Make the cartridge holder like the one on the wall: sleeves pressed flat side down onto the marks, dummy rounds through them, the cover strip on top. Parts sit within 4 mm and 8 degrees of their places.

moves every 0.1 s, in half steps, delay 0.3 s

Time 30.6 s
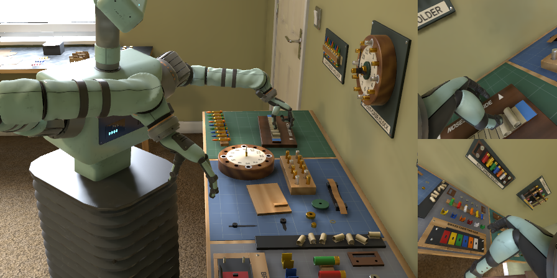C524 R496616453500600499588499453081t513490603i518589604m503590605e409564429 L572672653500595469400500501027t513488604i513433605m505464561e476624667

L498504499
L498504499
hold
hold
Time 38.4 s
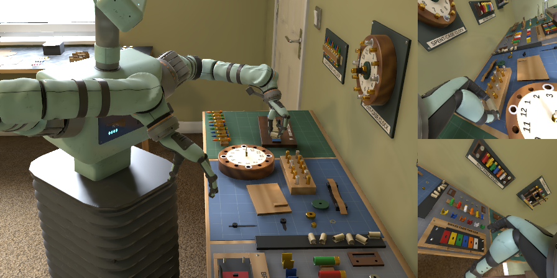C524 R496616453500600500588499453081t513490603i518589604m503590605e409563429 L559658611481595474421501561009t512478605i513449605m506464556e486617667

L512508632502456501500
L510528623502456499500
L508550608502458499500
L503560571502466501500
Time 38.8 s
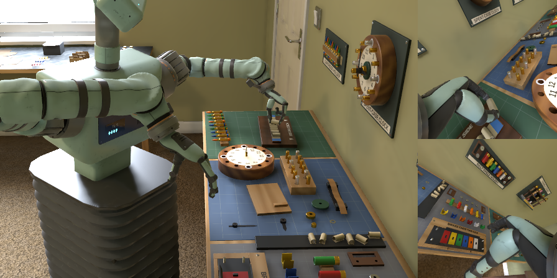C524 R496616453500600499588499453081t513490603i518589604m503590605e409563429 L563659639490595469405500532009t513477604i513448605m506463556e474617669

L499558535502476501500
L498534514502488499500
L496510505
L496498501500498500500
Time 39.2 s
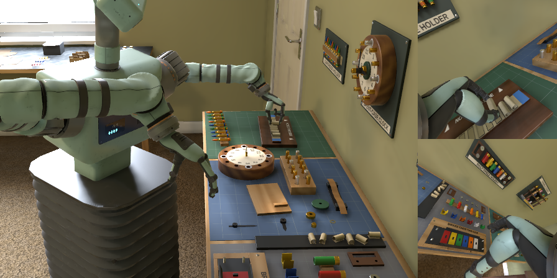C524 R496616453500600499588499453081t513490603i518589604m503590605e409563429 L565670658498595468400500506009t513477604i513448605m506463556e471622667

hold
hold
hold
L498502499502498501500
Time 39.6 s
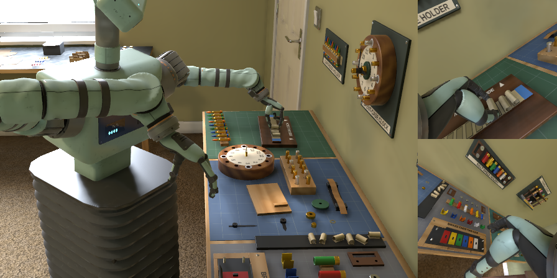C524 R496616453500600499588499453081t513490603i518589604m503590605e409563429 L565673659500595468400500502009t514477604i513448605m506463556e470624666

L501506498502494499500
L501508498
L498508499
L496506499
L498502499
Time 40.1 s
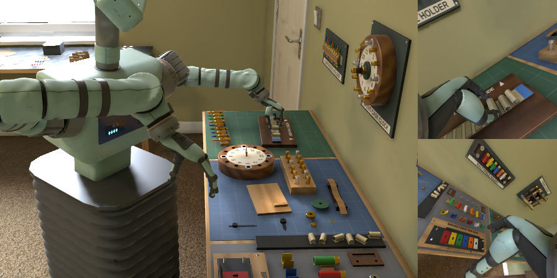C524 R496616453500600499588499453081t513490603i518589604m503590605e409563429 L565674659500595469400500500009t514477604i513448605m506463556e470625666

hold
hold
hold
hold
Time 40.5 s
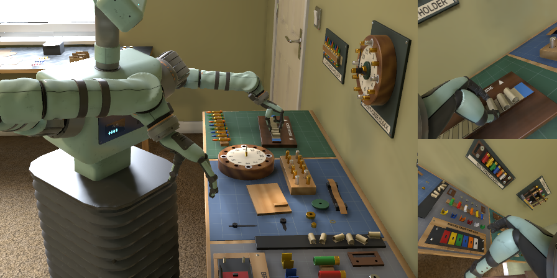C524 R496616453500600499588499453081t513490603i518589604m503590605e409563429 L566676658501595469400501499009t514477604i513448605m506463556e470626666

hold
L496496499
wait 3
L496498499t500497499i500503499
Lt499500500i500501500
Lt500501500i500499500
Lt500501500i500498500
Lt501502500i500497500
L498496499t501502500i500496500
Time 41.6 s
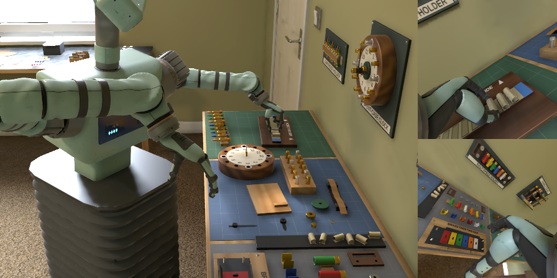C524 R496616453500600499588499453081t513490603i518589604m503590605e409563429 L565676658501595469400501499011t513479604i513448605m506463556e470626666

Lt500509500i500488500m500500502
Lt499509500i499487500
Lt499506500i499491500m500500505
hold
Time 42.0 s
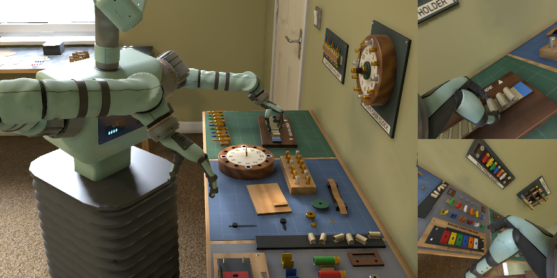C524 R496616453500600499588499453081t513490603i518589604m503590605e409563429 L565676658501595469400501499014t514481604i513445605m506463556e470626666

Li500499500m500501504
hold
hold
hold
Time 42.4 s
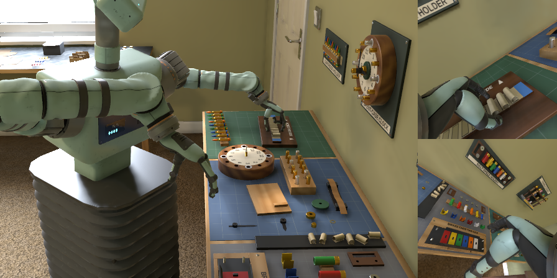C524 R496616453500600499588499453081t513490603i518589604m503590605e409563429 L565676658501595469400501499027t513488604i512434605m506463560e470626666

L496496499
L494496500
L494490500
L496480499
L513472499
L539472502
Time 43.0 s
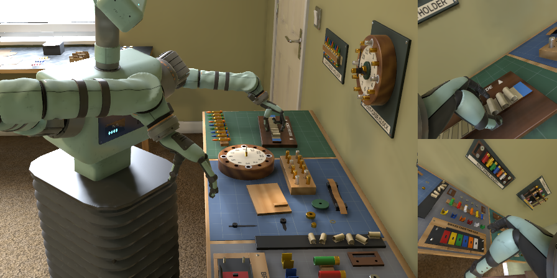C524 R496616453500600499588499453081t513490603i518589604m503590605e409563429 L565676658501595469400500499027t513488604i513433605m506464562e469626666

L541482501
L521498499
L502506501
L496504499
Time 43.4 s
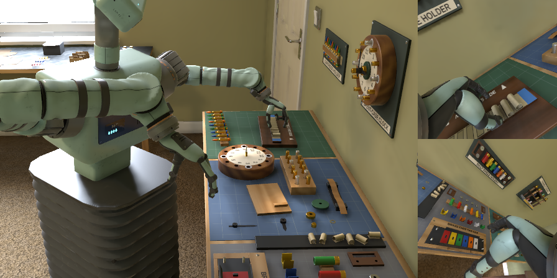C524 R496616453501600499588499453081t513490603i518589604m503590605e409563429 L569671658501595469400500499027t513488604i513433605m506464562e473623667

L496502499
hold
L498504499
hold
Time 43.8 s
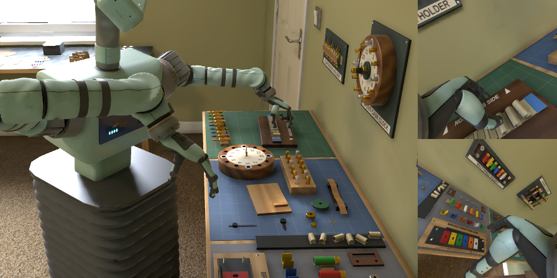C524 R496616453500600499588499453081t513490603i518589604m503590605e409563429 L572672658501595469400500499027t513488604i513433605m506464562e476624667

hold
L498498501
L498488499500500500500
L500460492500506500500
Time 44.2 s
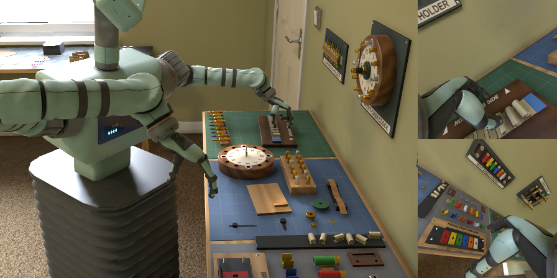C524 R496616453501600500588499453081t513490603i518589604m503590605e409563429 L572672658500595469400500499027t513488604i513433605m506464562e476624666

L502434476501514498500
L510434441501522498500e521474506
L522446404500528500500e543480501
L529468388500530500500
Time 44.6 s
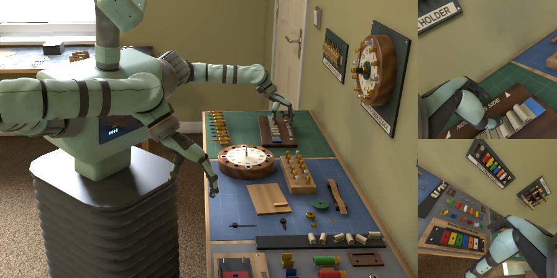C524 R496616453500600499588499453081t513490603i518589604m503590605e409563429 L572667657499595470400500503027t513488604i513433605m506464562e476622667

L531486380500530500500
L529492377498530499500
L527496379498530499500
L525496378500530500500
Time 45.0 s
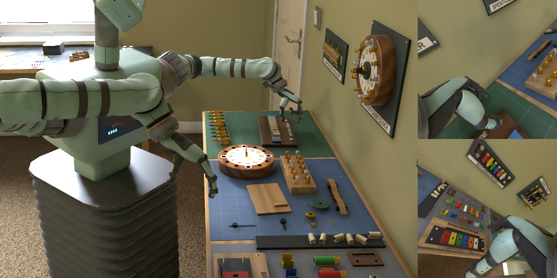C524 R496616453500600499588499453081t513490603i518589604m503590605e409563429 L577658636493595471403500524027t513488604i513433605m506464562e484617668

L523496378500530500500
L519496377498530499500
L513496375498530499500
L508496374498530499500
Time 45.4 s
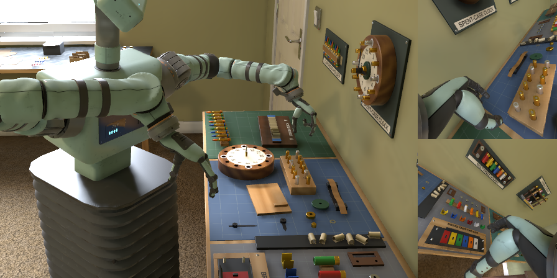C524 R496616453500600499588499453081t513490603i518589604m503590605e409563429 L584658605485595474412499548027t513488604i513433605m506464562e505614662

L503496374498530499500e578510441
L499496375498530499500e572524435
L493496374499530498500e568534427
L487496372498530499500e563540420
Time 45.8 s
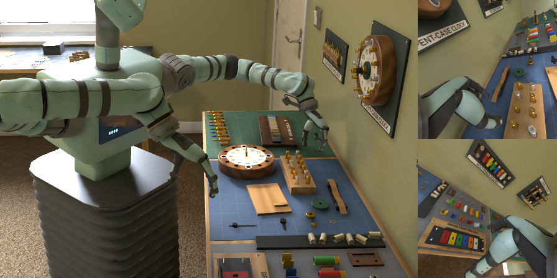C524 R496616453500600499588499453081t513490603i518589604m503590605e409563429 L586658580479595477424499565027t513488604i513433605m506464562e519613654

L483496373498530499500e560542411
L477496371498530499500e553540405
L473496372498530499500e546536399
L470496374498530499500e540530393
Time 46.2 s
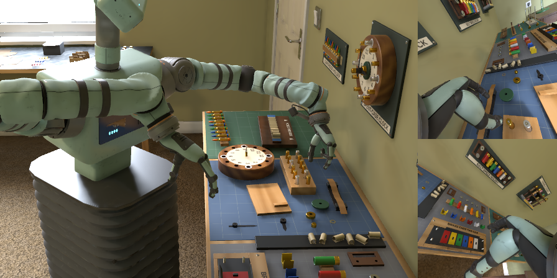C524 R496616453500600499588499453081t513490603i518589604m503590605e409563429 L584658553475595483441499581027t513488604i513433605m506464562e533619638

L468498375498530499500e533526387
L467502377501530498500e526522383
L469510380501530498500
L472534391498530499500
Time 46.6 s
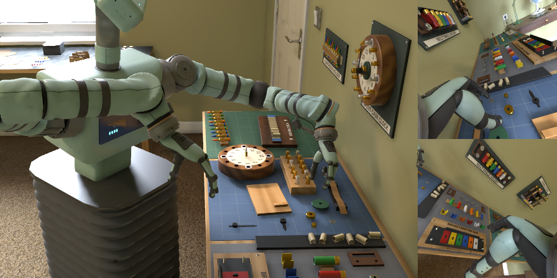C524 R496616453500600499588499453081t513490603i518589604m503590605e409563429 L578658525471595489461499592027t513488604i513433605m506464562e543626617

L477558411498528499500
L484564446498522499500
L491558479498514499500
L495534496498508499500
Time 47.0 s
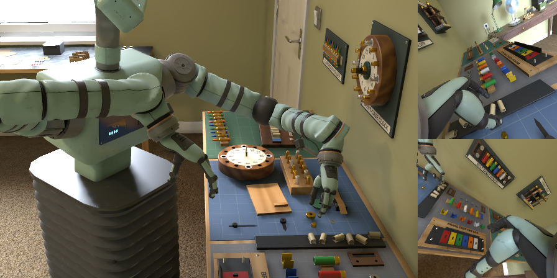C524 R496616453500600499588499453081t513490603i518589604m503590605e409563429 L572665500469595496484499599027t513488604i513433605m506464562e547630591

hold
L499498502
hold
hold
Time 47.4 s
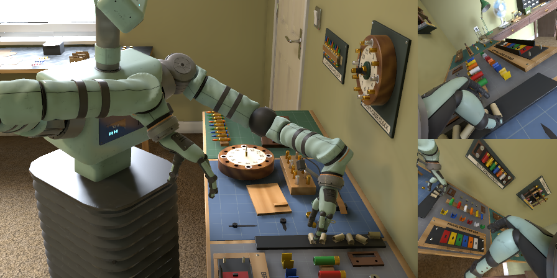C524 R496616453500600499588499453081t513490603i518589604m503590605e409563429 L570675495469595498494500600027t513488604i513433605m506464562e544635580

hold
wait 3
L499498504
hold
L499496502
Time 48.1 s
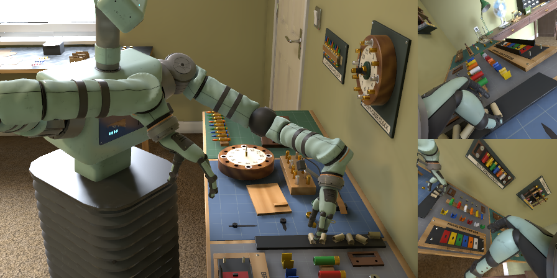C524 R496616453500600500588499453081t513490603i518589604m503590605e409563429 L570675495469595498494500600027t513488604i513433605m506464562e544635580

hold
hold
L496508501t500497500i500503500
L496518499t500495500i500505500
L498518499t500495500i500505500
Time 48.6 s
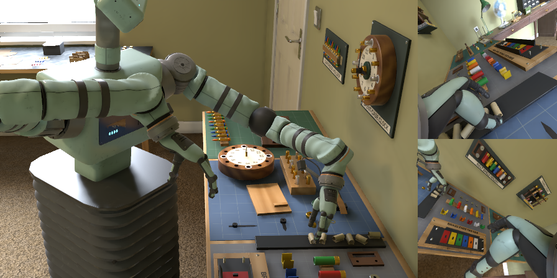C524 R496616453500600500588499453081t513490603i518589604m503590605e409563429 L571675495469595498494500600027t513488604i513433605m506464562e544635580

L498512501t500495500i500505500
Lt500496500i500505500
Lt500496500i500505500
Lt500496500i500505500
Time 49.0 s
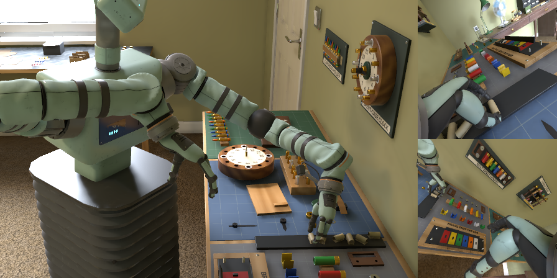C524 R496616453500600500588499453081t513490603i518589604m503590605e409563429 L570679495469595498494500600019t513483605i513439605m506464562e543637579

Lt500496500i500505500
Lt500496500i500505500
L498492501t499495500i500505500
L498468501501498498500t500499500i500501500
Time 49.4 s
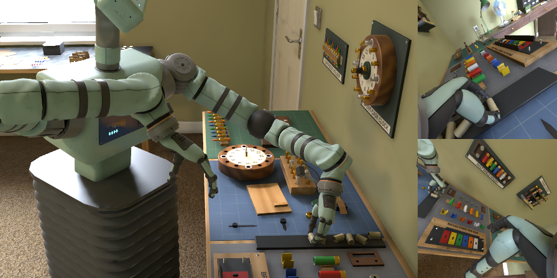C524 R496616453501600499588499453081t513490603i518589604m503590605e409563429 L570679495469595498494500600013t513480605i513444605m506464562e543637579

L498438508501492498500t500496499i501505499m500500499
L497416532500482500500t501495498i501506498m500500498
L496410561499476502500t501493498i501508498m500500497
L494428590499474502500
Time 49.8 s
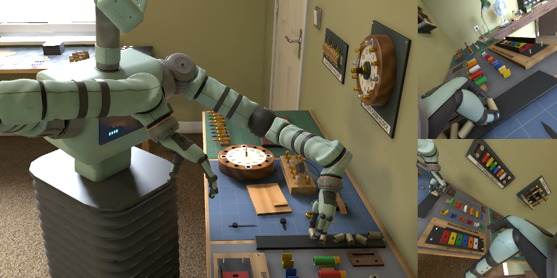C524 R496616453500600500588499453081t513490603i518589604m503590605e409563429 L570675495470595498492500600010t513478605i513446606m506464562e543636580

L493456610499472502500i501506499m500500497
L492480620499472502500
L491492624499472502500
L491498626499472502500m500500498
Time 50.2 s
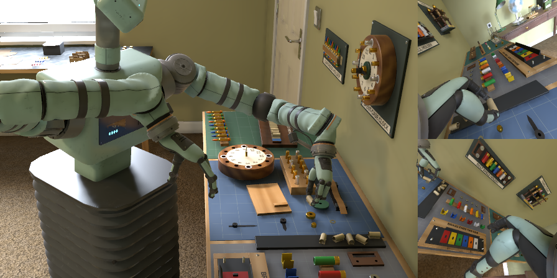C524 R496616453501600500588499453081t513490603i518589604m503590605e409563429 L570659510471595492474500596009t513477604i513448605m506464559e547630598

L492498626502472501500e446462614
L493498625502472501500
L491498624499472502500
L491498624499472502500e425450585
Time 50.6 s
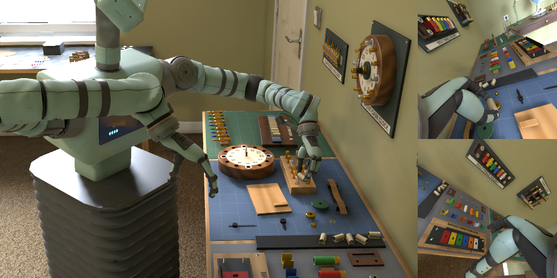C524 R496616453500600500588499453081t513490603i518589604m503590605e409563429 L569657538473595485453501588009t513477604i513448606m506463557e539623627

L491498624502472501500e418472573
L491498624502472501500e410496565
L491498624502472501500
L492498626502472501500
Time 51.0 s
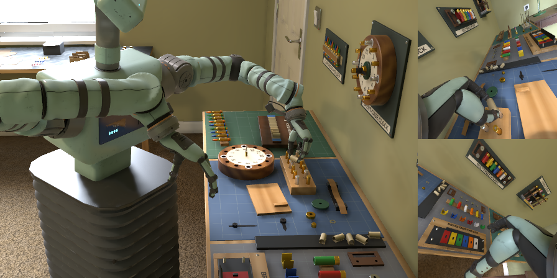C524 R496616453500600500588499453081t513490603i518589604m503590605e409563429 L568657565477595479435501576009t513477604i513448606m506463556e524612650

L492498626502470501500
L492498626502470501500
L492498626502472501500
L491498626502472501500
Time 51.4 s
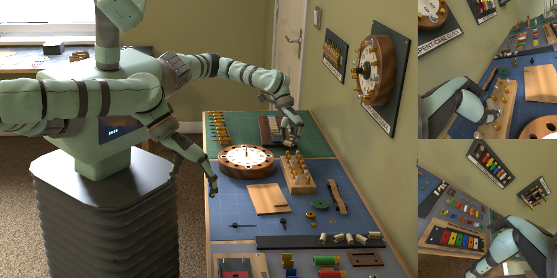C524 R496616453500600500588499453081t513490603i518589604m503590605e409563429 L567657595482595475419500558009t513477604i513448606m506463556e498614665

L490498628502470501500
L492498628500470500500
L491500626500470500500
L491502626502470499500
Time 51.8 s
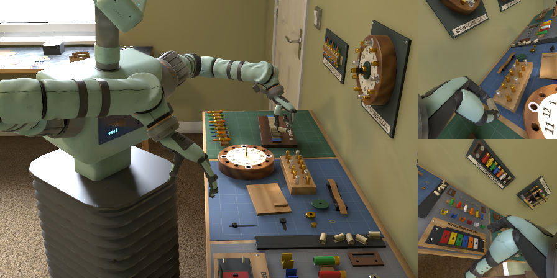C524 R496616453500600499588499453081t513490603i518589604m503590605e409563429 L566657619487595472409500542009t513477604i513448606m506463556e485616668

L491510624502472499500
L491530616502472501500
L492550599502472501500
L493558564502478501500
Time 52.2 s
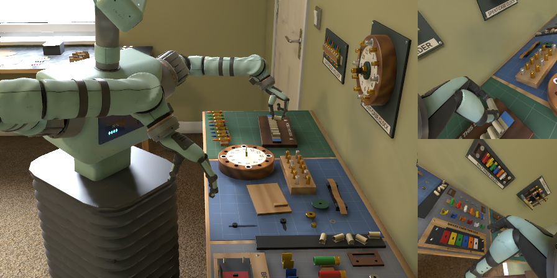C524 R496616453500600499588499453081t513490603i518589604m503590605e409563429 L565657646494595470402501521009t513477604i513448606m506463556e473616669

L494554529502484501500
L495530511t502494499
L495508503
hold
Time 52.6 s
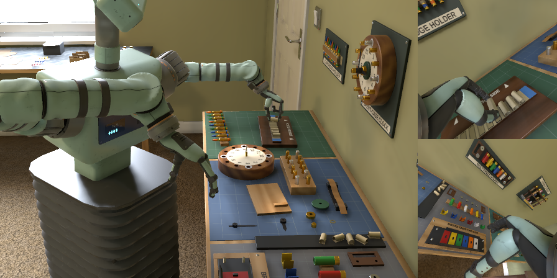C524 R496616453500600499588499453081t513490603i518589604m503590605e409563429 L565670664499595469400500502009t513477604i513448606m506463556e470623667

hold
hold
L502506501499496498500
L506514502499494498500
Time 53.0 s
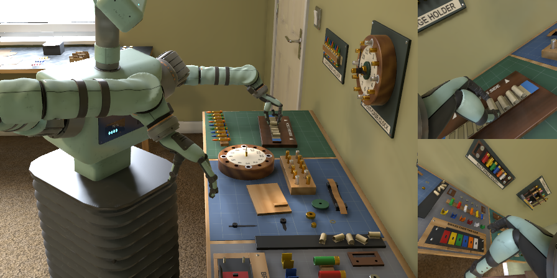C524 R496616453500600499588499453081t513490603i518589604m503590605e409563429 L564671664499595470400500501009t514477604i513448606m506463556e470624667

L504514501
L498512501
L496506501
L498502499
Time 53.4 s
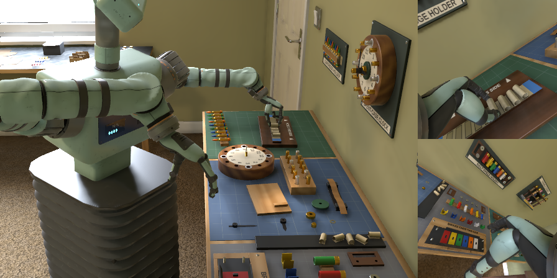C524 R496616453500600499588499453081t513490603i518589604m503590605e409563429 L565674664501595469400501499009t514477604i513448606m506463556e470626666

hold
hold
hold
hold
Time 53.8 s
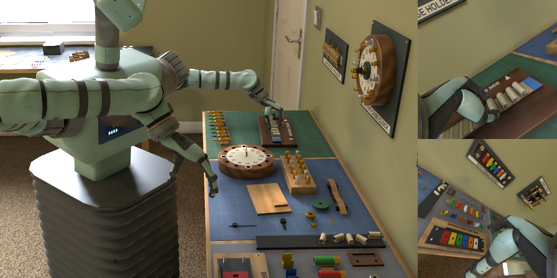C524 R496616453500600499588499453081t513490603i518589604m503590605e409563429 L565676664501595469400501499009t514477604i513448605m506463556e471627665

hold
L497496497
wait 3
Lt500497499i500503499
Lt499500500i500501500
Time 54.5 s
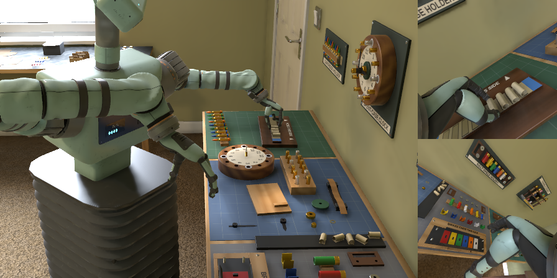C524 R496616453500600499588499453081t513490603i518589604m503590605e409563429 L565676664501595469400501499009t514477604i513448605m506463556e470627665

Lt500501500i500499500
L496496499t500501500i500498500
Lt500502500i500497500
Lt500503500i500497500
Lt500508500i500489500m500500502
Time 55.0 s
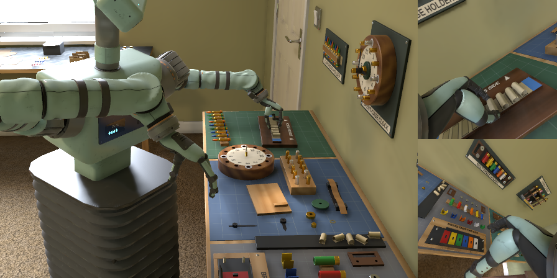C524 R496616453500600499588499453081t513490603i518589604m503590605e409563429 L565676664501595469400501499011t514479605i513447606m506463556e470627665

Lt500509500i500488500m500501503
Lt500506500i500491500m500500505
Lt499502500m499500504
Lm499499503
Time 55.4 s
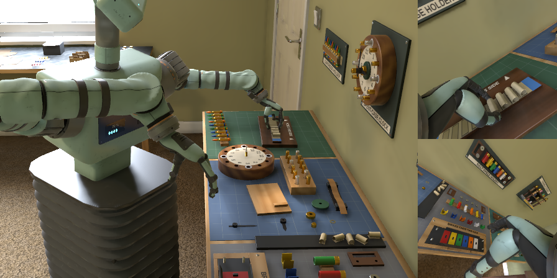C524 R496616453500600499588499453081t513490603i518589604m503590605e409563429 L565676664501595469400501499019t514484605i513440606m506464557e470627665

Lt499500500
Lm500500501
hold
L496496501
hold
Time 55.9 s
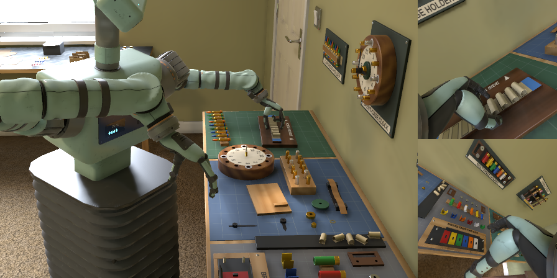C524 R496616453500600499588499453081t513490603i518589604m503590605e409563429 L565676664501595469400501499027t513488605i513434606m505464562e470627665

L496490499
L496480499
L512472501
L537472502
L539482500
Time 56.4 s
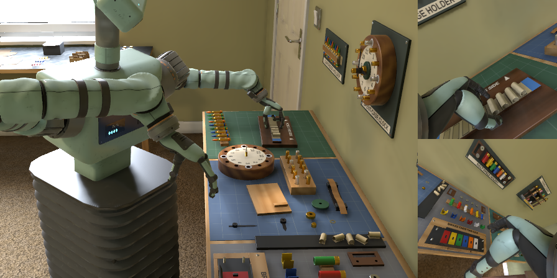C524 R496616453500600499588499453081t513490603i518589604m503590605e409563429 L565675664501595469400501499027t513488605i513434606m505464562e470627666

L521498499
L502506499
L496502499
L496502501
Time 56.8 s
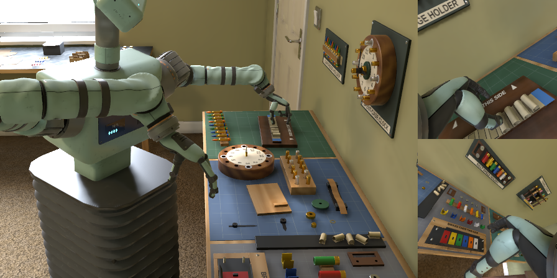C524 R496616453500600499588499453081t513490603i518589604m503590605e409563429 L572671664501595469400500499027t513488605i513434606m505464562e476624666

L498502501
L498502499
hold
hold
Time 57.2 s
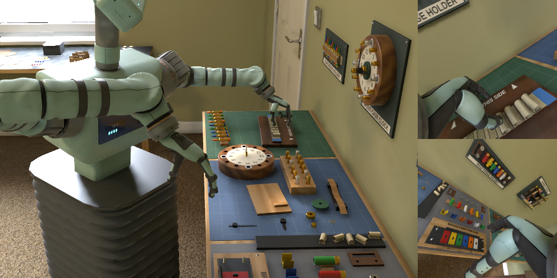C524 R495616453501600499588499453081t513490603i518589604m503590605e409563429 L572672664501595469400501499026t513488605i513434606m505464562e476625666

hold
L498498499
L497488497500502500500
L498458491502512499500
L498432477502524499500
L500432438506540500500
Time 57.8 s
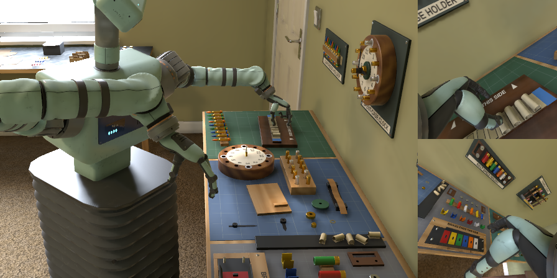C524 R496616453500600499588499453081t513490603i518589604m503590605e409563429 L572672664501595469400500499027t513488605i513434606m505464562e477625666

L505444400509550498500
L504466379507554498500
L504486371507554498500
L504494371507552496500
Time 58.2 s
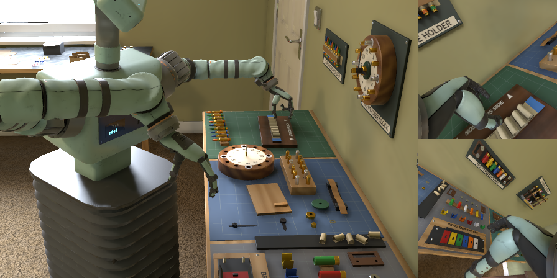C524 R496616453500600499588499453081t513490603i518589604m503590605e409563429 L572661657496596472402500517027t513488605i513434606m505464562e479619668

L504494371505550495500
L502494370504548495500e565506481
L502496370504546495500
L504496371504546493500
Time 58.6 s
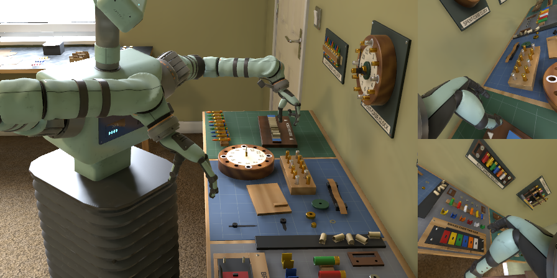C524 R496616453500600499588499453081t513490603i518589604m503590605e409563429 L573657626488598484419500559027t513488605i513434606m505464562e492617666

L504496371504544493500
L503494368502542494500
L502494370502540494500
L504494372500540494500e586506434
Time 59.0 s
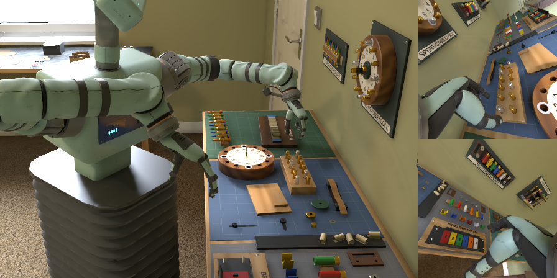C524 R496616453500600499588499453081t513490603i518589604m503590605e409563429 L574657601488599491441500581027t513488605i513434606m505464562e504616661

L504494372500538494500e584524421
L502496370500536494500e579536409
L502496370500534494500e573542398
L504494371498532493500
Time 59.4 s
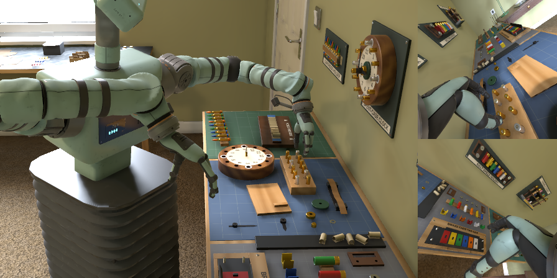C524 R496616453500600499588499453081t513490603i518589604m503590605e409563429 L575657573490599497469500595027t513488605i513434606m505464562e524615649

L503494368498532493500
L503494368500530494500
L502496370498528493500
L502500370498526493500
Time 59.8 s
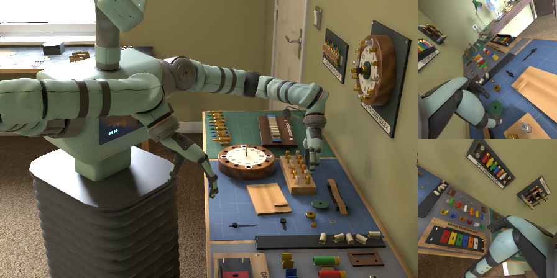C524 R496616453500600499588499453081t513490603i518589604m503590605e409563429 L576657541494600500499500600027t513488605i513434606m505464562e542624621

L502508372498526493500
L500532384497524495500
L500556402499520496500
L500564440499516496500
